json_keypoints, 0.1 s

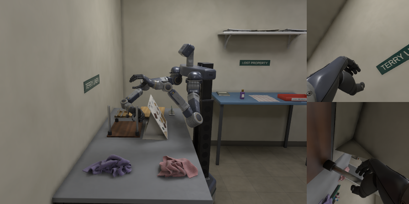R 524 176 934, 20 93 -30, -98 19 -6, 38, tips 15 20 125, 21 73 126, 4 73 125, -13 73 121, -27 76 109. L 579 320 1245, 92 -8 -38, -37 3 -93, 34, tips 15 -22 124, 21 -71 126, 4 -71 125, -12 -72 122, -27 -74 109. Base. Camera 821 1857 1508, -24 -94 -24, -97 24 0
{"right": {"points": [501.0, 64.0, 969.7, 552.9, 170.6, 935.5, 495.9, 181.5, 932.0], "thumb": [15.1, 20.1, 124.7], "index": [20.9, 73.5, 125.5], "middle": [3.6, 73.0, 125.4], "ring": [-13.0, 73.3, 121.1], "little": [-27.3, 75.7, 109.4]}, "left": {"points": [468.5, 329.7, 1290.3, 569.1, 320.8, 1220.1, 589.3, 319.0, 1270.2], "thumb": [15.1, -22.3, 124.5], "index": [20.9, -71.1, 125.6], "middle": [4.1, -71.5, 125.4], "ring": [-12.4, -72.2, 121.7], "little": [-27.5, -73.9, 109.1]}, "base": [0.0, 0.0, 0.000]}

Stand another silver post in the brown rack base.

{"right": {"points": [501.0, 63.6, 969.7, 553.0, 170.3, 935.6, 495.9, 181.1, 932.1], "thumb": [15.0, 19.9, 124.7], "index": [20.9, 73.8, 125.5], "middle": [3.7, 73.1, 125.4], "ring": [-13.0, 73.4, 121.1], "little": [-27.3, 75.6, 109.4]}, "left": {"points": [468.5, 329.6, 1290.3, 569.2, 320.8, 1220.3, 589.3, 319.0, 1270.0], "thumb": [15.2, -22.4, 124.5], "index": [20.9, -71.3, 125.7], "middle": [4.1, -71.8, 125.4], "ring": [-12.4, -72.1, 121.7], "little": [-27.4, -74.1, 109.3]}, "base": [0.2, 0.0, 0.000]}
